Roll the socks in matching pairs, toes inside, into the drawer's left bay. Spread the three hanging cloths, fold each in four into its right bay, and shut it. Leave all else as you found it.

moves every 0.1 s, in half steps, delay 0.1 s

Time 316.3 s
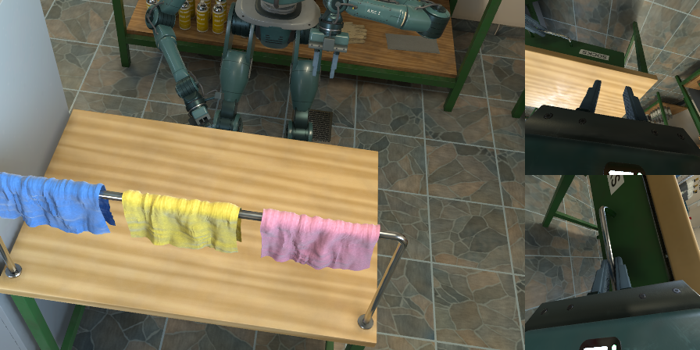C553 R489888563550546427493418444013e433848671 L564817576495591458599500489040e640782602

R500500500500500500511 L500492496499508494503
L499492494497508492500
R500500500500500500519 L501494492497508492500
L501494490499508490500
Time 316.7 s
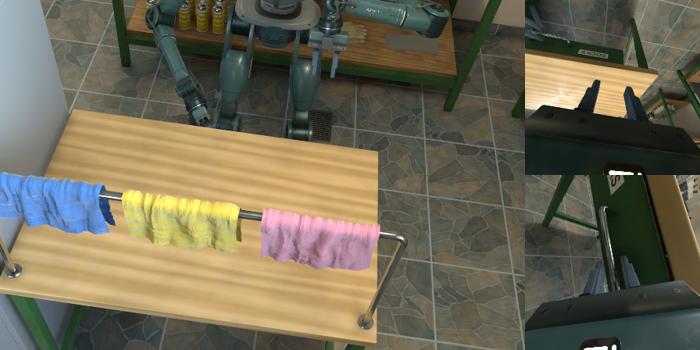C553 R489888563550546427493418444033e433848671 L564816575497590457598495483043e639781602

L501492488497510488500
L498492486494512485500
R498500502498502500500 L496492484492516481500
R496498504 L494492483492518479503
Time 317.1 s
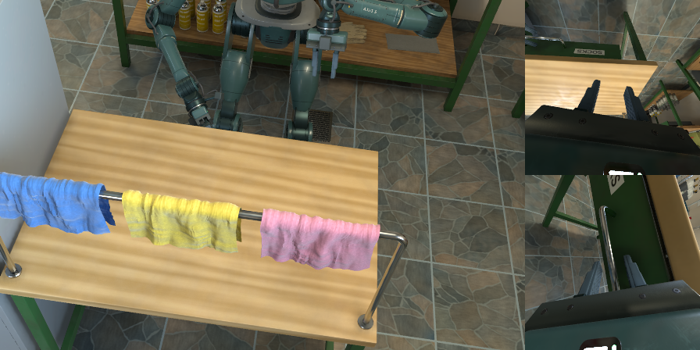C553 R489888563550546426493417444040e433848671 L564814572503589455596485476043e637780600

R495498509 L492490481492518479500
R493496511 L490490479490518479500e476472487
R491494513502500500503 L489490477489518477500e479462488
R492492515 L487490477491518477500e472466487
